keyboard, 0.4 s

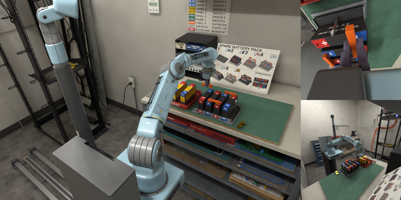R 292 680 1178, 0 100 0, 61 0 80, 10. Base. Camera 836, -5 54 84, 100 9 0

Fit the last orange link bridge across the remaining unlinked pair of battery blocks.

> d38 f8 s7 x10
